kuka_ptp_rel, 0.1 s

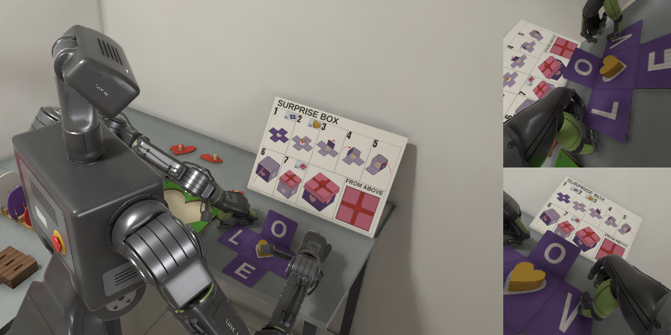R joints 17 28 -33 92 40 -28 4, 541 -100 15, 32 37 -87, 83 34 45, 14, tips 16 26 106, 17 67 108, 7 43 74, -10 40 66, -21 39 60. L joints 53 41 -88 108 16 -55 54, 467 104 1, 16 10 -98, -86 50 -9, 24, tips 17 -19 107, 16 -73 108, 6 -43 75, -10 -40 66, -21 -39 59. Torso joints 453. Base. Camera -274 -783 1040, 54 61 -58, 77 -63 5

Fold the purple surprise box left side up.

R: GRIP(16.3)
L: PTP_REL {A1 0.28, A2 0.14, A3 0.14, A4 0.41, A5 0.41, A6 -0.33, A7 -0.18}
L: GRIP(9.3)
